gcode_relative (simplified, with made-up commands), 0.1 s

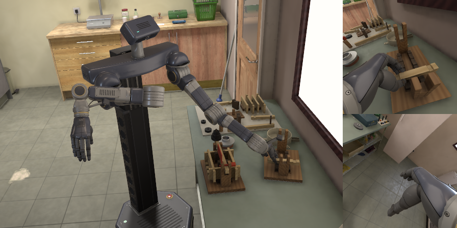R 322 -440 1151, 0 0 -100, 85 -53 0, 96, tips 15 -12 123, 21 106 124, 4 106 125, -13 107 122, -28 104 102. L 619 391 857, 32 34 -88, 70 -71 -2, 15, tips 15 -31 125, 24 -61 126, 6 -62 125, -10 -43 56, -22 -42 51. Base. Camera 1464 -808 1908, -72 50 -48, 60 80 -7

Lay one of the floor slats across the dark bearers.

T2 G91 G1 X0.0 Y0.0 Z0.0 A-0.2 B-0.2 C0.1 S0.2
